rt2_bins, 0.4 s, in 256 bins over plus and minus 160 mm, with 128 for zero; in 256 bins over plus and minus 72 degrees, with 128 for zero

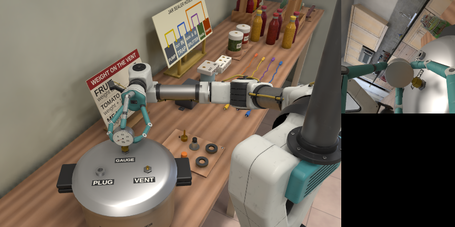R 427 115 267, -73 69 -5, 5 -2 -100, 51, tips 0 -30 198, 28 18 199, -27 18 198. Camera -148 408 822, 62 -49 -61, -62 -78 0

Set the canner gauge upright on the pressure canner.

0 132 125 127 126 126 128 172 128 113 132 151 142 135 106 142 135
